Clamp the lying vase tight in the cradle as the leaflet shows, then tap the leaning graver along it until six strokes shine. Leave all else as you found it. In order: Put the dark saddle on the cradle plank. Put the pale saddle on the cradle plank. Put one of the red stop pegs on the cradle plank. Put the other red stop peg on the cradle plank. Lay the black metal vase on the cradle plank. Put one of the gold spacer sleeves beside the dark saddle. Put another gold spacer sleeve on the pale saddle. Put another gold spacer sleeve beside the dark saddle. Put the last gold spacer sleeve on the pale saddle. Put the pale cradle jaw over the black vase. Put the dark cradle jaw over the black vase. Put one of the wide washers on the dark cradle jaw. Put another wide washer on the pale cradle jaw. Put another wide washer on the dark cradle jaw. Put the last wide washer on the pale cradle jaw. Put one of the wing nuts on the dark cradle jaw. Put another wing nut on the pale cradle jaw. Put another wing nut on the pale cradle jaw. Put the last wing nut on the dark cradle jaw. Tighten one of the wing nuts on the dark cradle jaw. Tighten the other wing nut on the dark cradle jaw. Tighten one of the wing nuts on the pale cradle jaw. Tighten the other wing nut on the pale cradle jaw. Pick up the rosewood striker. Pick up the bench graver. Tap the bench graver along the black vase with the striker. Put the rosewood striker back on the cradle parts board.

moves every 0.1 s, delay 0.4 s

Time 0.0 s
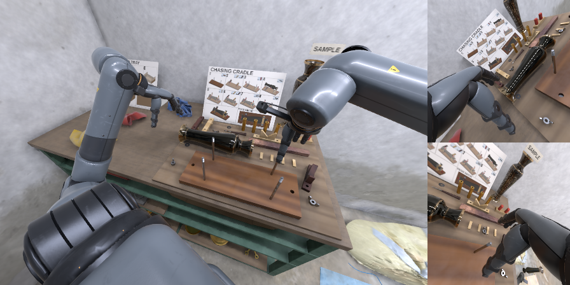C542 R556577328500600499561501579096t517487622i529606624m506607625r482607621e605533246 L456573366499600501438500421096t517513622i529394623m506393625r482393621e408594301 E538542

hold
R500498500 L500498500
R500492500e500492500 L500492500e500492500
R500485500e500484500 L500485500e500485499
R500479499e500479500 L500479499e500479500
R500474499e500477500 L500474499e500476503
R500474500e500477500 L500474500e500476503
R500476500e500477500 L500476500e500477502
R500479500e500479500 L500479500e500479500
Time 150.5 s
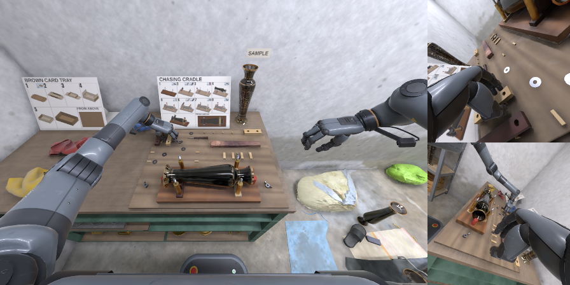C547 R588596332476597504404476516030t517524623i526570625m506570625r487540566e628552242 L436642385500599514400500500032t516478623i526429625m506429624r487460566e412581295 E500547

Lt500495499i500503499m500502499
Lt501484495i499507497m500505497r500500498
Lt503474491i499511495m500510495r500500497
Lt503473490i499513495m500512495
Lt503474491i499515495m500513495r500500497
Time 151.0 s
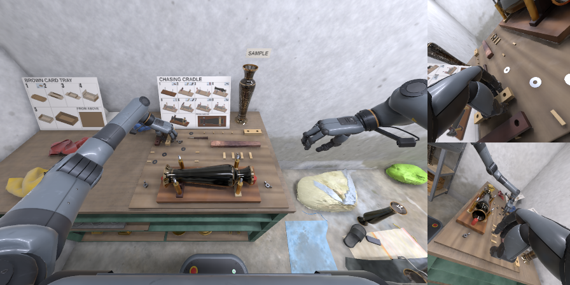C547 R588596332476597504404476516030t517524623i526570625m506570625r487540566e628552242 L436642385500599514400500500021t517475624i525437625m506437625r487460566e412581295 E500547

Lr500500497
hold
Lr500500497
hold
L500495499
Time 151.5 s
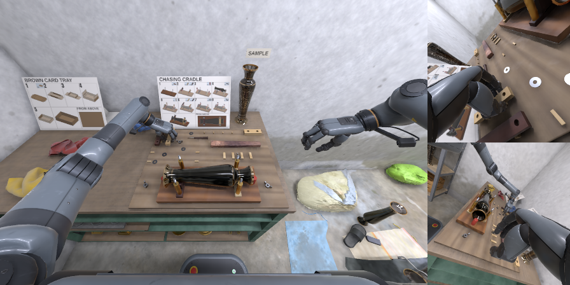C547 R588596332476597504404476516030t517524623i526570625m506570625r487540566e628552242 L436642385500599514400500500018t517472623i525437624m506437624r487460563e412581295 E500547

L500487499r500499498
L503478497e489494496
L510472491e483495491
L518473483500500501500r500499499
L528477474
L535482469501500500500
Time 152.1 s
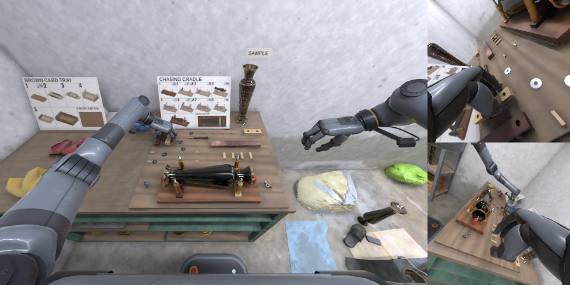C547 R588596332476597504404476516030t517524623i526570625m506570625r487540566e628552242 L436640385500599514400500500018t517472623i525437625m506437624r487459559e411581295 E500547

L538484468
L538484467500500500500
L538484468500500500500
L538484468
L538484468501500500500
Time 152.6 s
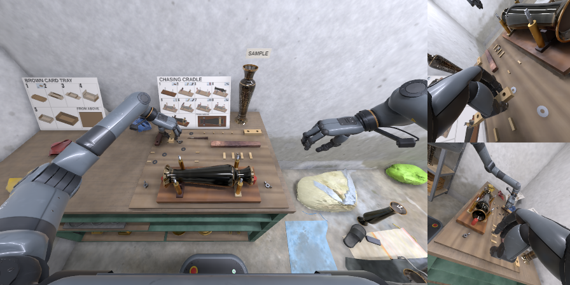C547 R588596332476597504404476516030t517524623i526570625m506570625r487540566e628552242 L448627375500599515400499500018t517472623i525437625m506437624r487458557e401582287 E500547

L538485467
L538484467
L538484468501500500500
L538485468
L539484468
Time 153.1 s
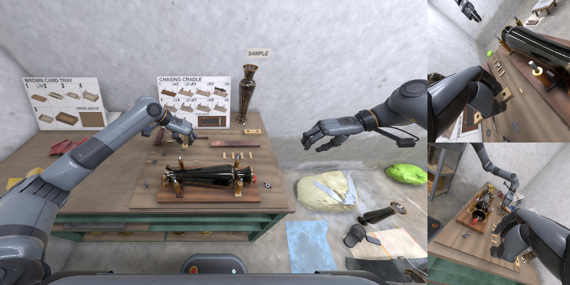C547 R588596332476597504404476516030t517524623i526570625m506570625r487540566e628552242 L469619358499599516400499500018t517472623i525437625m506437624r487458557e396584281 E500547

L538484469501500499500
L538484468
L538484468
L538484468501500500500
L538484468
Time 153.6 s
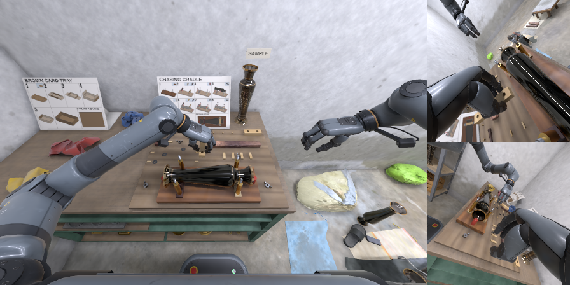C547 R588596332476597504404476516030t517524623i526570625m506570625r487540566e628552242 L490610341499598518400499500018t517472623i525437625m506437624r487458557e399585283 E500547

L537487469
L535492471501500500500
L527501477
L515511487
L506514495
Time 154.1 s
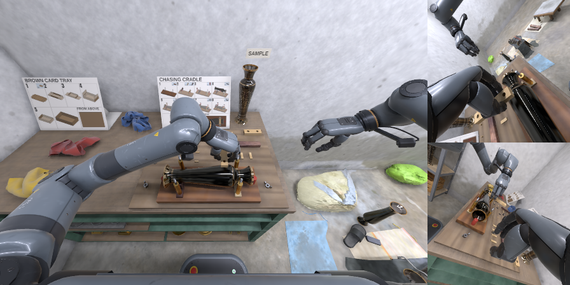C547 R588596332476597504404476516030t517524623i526570625m506570625r487540566e628552242 L509602326500598520400500500018t517472623i525437625m506437624r487458557e409586290 E500547

L501511499
L500506500
hold
hold
hold
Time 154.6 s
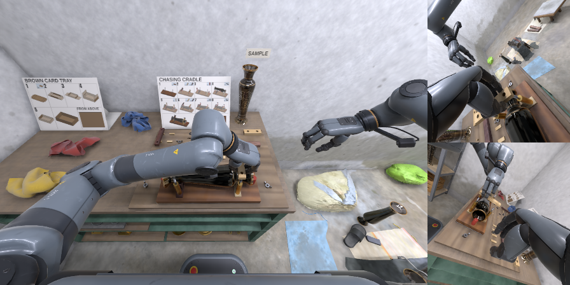C547 R588596332476597504404476516030t517524623i526570625m506570625r487540566e628552242 L523603314500598521400500500018t517472623i525437625m506437624r487458557e417588294 E500547

L499500500
hold
hold
hold
L500501500499500500500
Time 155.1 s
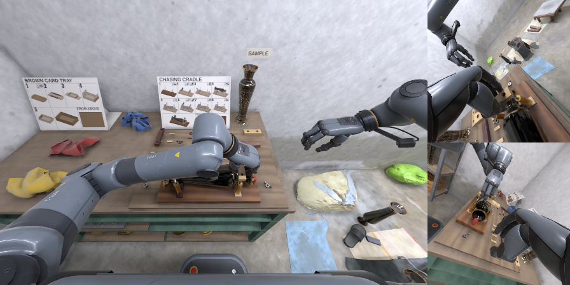C547 R588596332476597504404476516030t517524623i526570625m506570625r487540566e628552242 L524605314500598521400500500018t517472623i525437625m506437624r487458557e417589294 E500547

L500502500498499499500
L501503499497499499500t504474490i499514495r500499499
L501504499497499499500
L500504500497500499500
L500504500
L500505500
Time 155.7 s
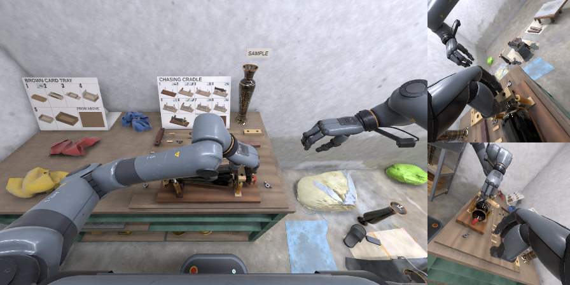C547 R588596332476597504404476516030t517524623i526570625m506570625r487540566e628552242 L523605314500598519400501499018t517472623i525437625m506437624r487458557e417589293 E500547

L500505500
L499504500
L499504500
L500505500
L500505500
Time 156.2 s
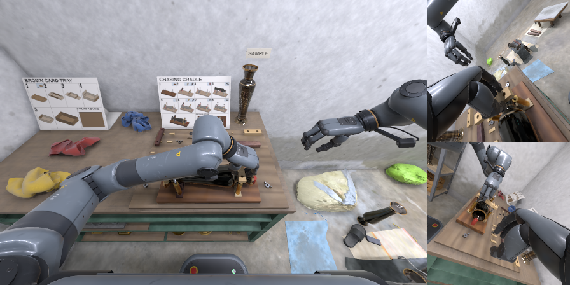C547 R588596332476597504404476516030t517524623i526570625m506570625r487540566e628552242 L524608314501599515400502499018t517472623i525437625m506437624r486457556e417590292 E500547

L500505500
L500505500
L500505500
hold
hold
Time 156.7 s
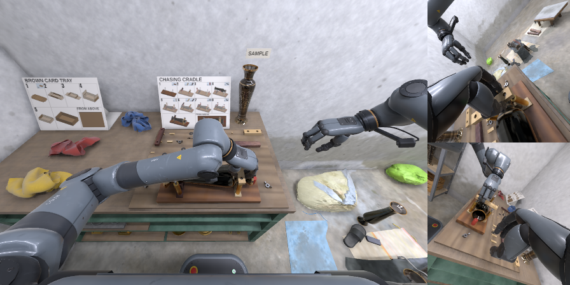C547 R588596332476597504404476516030t517524623i526570625m506570625r487540566e628552242 L524610314501599516400502499018t517472623i525437625m506437624r486457556e416591291 E500547

L500500500
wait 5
L499506501
L499511501
L499514501
L499517501
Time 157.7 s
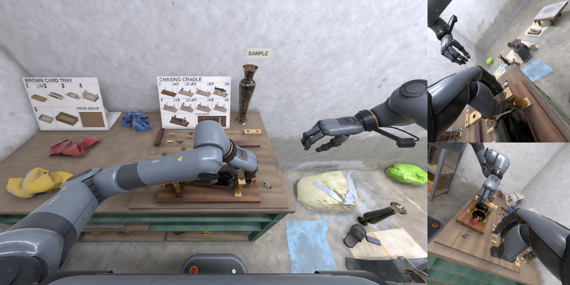C547 R588596332476597504404476516030t517524623i526570625m506570625r487540566e628552242 L524611314501599516400502499018t517472623i525437625m506437624r486457556e416592291 E500547

L499517501
L499514501
L501505500t502481494i499510497m500506498
L502500499t501485495
Lt500485495i499509498
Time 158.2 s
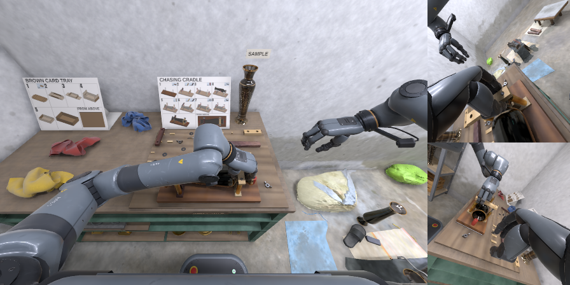C547 R588596332476597505404476516030t517524623i526570625m506570625r487540566e628552242 L524614314502599516400502499016t517471622i525438624m506438624r486457556e416593291 E500547

L502500499500500500500t501483494i499510497m500503499
Lt501482493i499510497
L500500500t502481493i499511497
hold
hold
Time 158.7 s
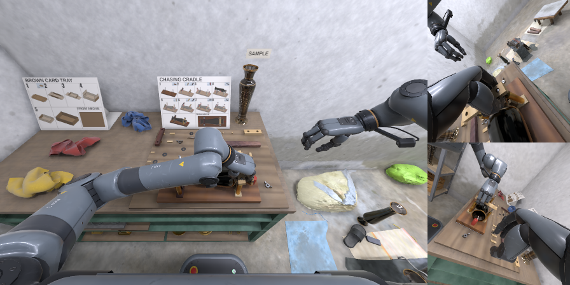C547 R588596332476597504404476516030t517524623i526570625m506570625r487540566e628552242 L524617314501599515400502498000t518462621i524445623m506450620r486457556e415594289 E500547

Lt501484494i499510496m500503500
Lt501487495i499509496
Lt500495498i500504498m500501499
Lt501500500i500499500m500499499
Lt500501499m500498499
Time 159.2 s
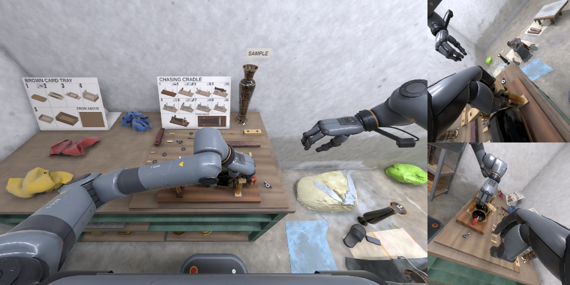C547 R588596332476597504404476516030t517524623i526570625m506570625r487540566e628552242 L523617314501599516400502498000t517458620i524447623m506451619r486457556e415594289 E500547

Lt500501499i500498500m500497500
Lt500502500i500497501m500497501
Lt500505501i501493501m500494501r500500501
Lt500515502i502483501m500486503r500501505
Lt500517503i502480501m500483504
Li501486500m500486503r500501505
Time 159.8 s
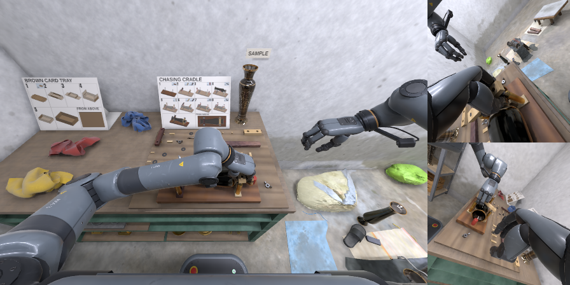C547 R588596332476597504404476516030t517524623i526570625m506570625r487540566e628552242 L523617314501599516400502499000t517461620i524446623m506449619r486457556e415594289 E500547

Lt500506501i500495501m500492502r500501505
Lt499503501i500501501m500496501
Lt499503501r500501504
Lt499504501
hold
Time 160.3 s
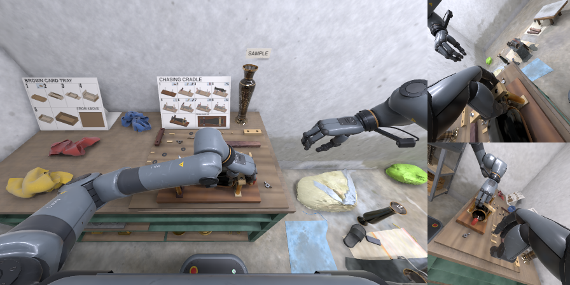C547 R588596332476597504404476516030t517524623i526570625m506570625r487540566e628552242 L523617314501599515400502499031t518476623i526426624m506431624r487458562e415594289 E500547

Lt499505500
hold
Lt498505500
L501496501498500500500
L503491501497500500500t498506501
L503489501496500500500
L503491501497500500500t500499500
L502495500t501497500
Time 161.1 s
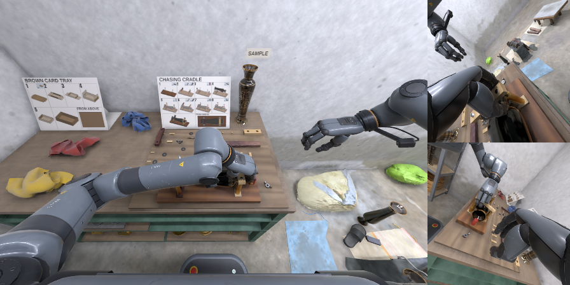C547 R588596332476597504404476516030t517524623i526570625m506570625r487540566e628552242 L524617314501599515400501499033t517477623i526428625m506428624r487459566e415594289 E500547

hold
Lt501498500
hold
Lt500497500i500503500m500501501
Lt500494500i499506500m500505500
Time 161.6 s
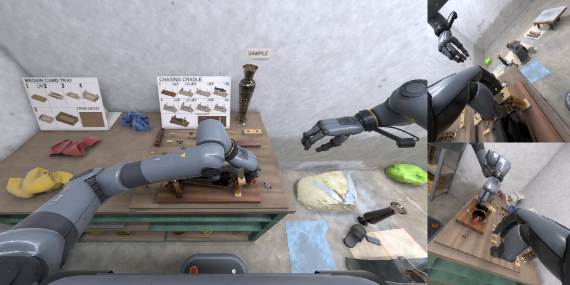C547 R588596332476597504404476516030t517524623i526570625m506570625r487540566e628552242 L525613314501599511400501498036t516480624i526428625m506428624r487459566e417592291 E500547

Li499506500
Lt500499500i499507500m500506500
L500499500i499507500m500505500
Li499507500m500505500
Li499507500m500506500
L500500500i500502499m500505500
Lm500505500
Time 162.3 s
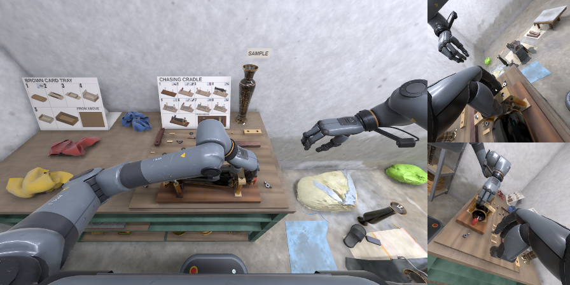C547 R588596332476597504404476516030t517524623i526570625m506570625r487540566e628552242 L525613314501599511400501498026t517476624i525435625m506433625r487459566e418592292 E500547

Lt501494499i500505499m500501499
Lt501488498i499508499m500503498r500500499
Lt501482496i499511497m500506497r500500497
Lt502480495i499511496m500508496
Lt502481495r500500497
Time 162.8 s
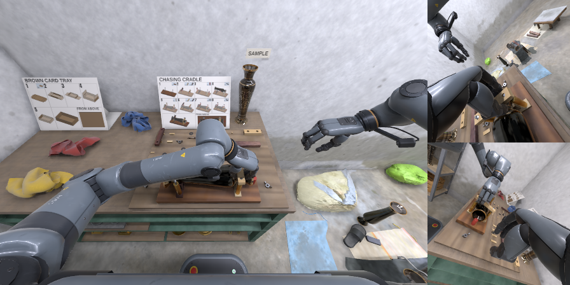C547 R588596332476597504404476516030t517524623i526570625m506570625r487540566e628552242 L525613314501599511400501498022t516478624i525440625m506440625r487459566e417592292 E500547

L500501500501500500500m500507497r500500497
L500503500503500500500
L500504500504500500500r500500497
L500504500504500500500
L500503500503500500500r500500497
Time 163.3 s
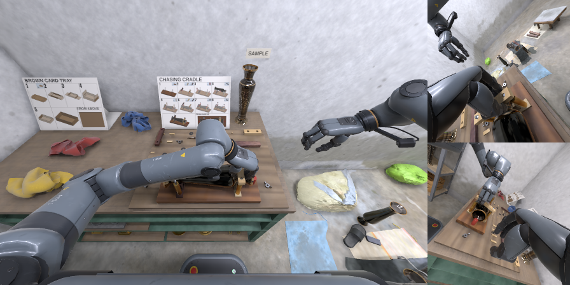C547 R588596332476597504404476516030t517524623i526570625m506570625r487540566e628552242 L525613314501599511400501498019t516476624i525442625m506440624r487459564e417592292 E500547

L500504500503500500500
L500504500503500500500
L500504500r500499498
L499504500
L499505500
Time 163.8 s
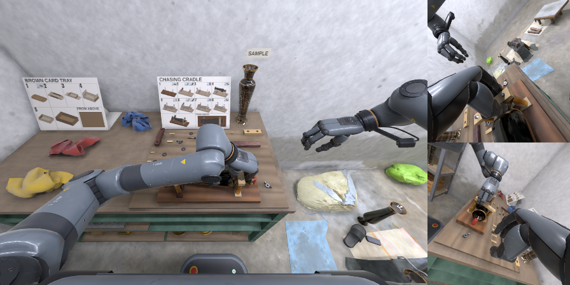C547 R588596332476597504404476516030t517524623i526570625m506570625r487540566e628552242 L525614314501599516400501498019t516476624i525441625m506440624r487459560e417593291 E500547

L500505500
L500504501
L500503501
L500503500
hold
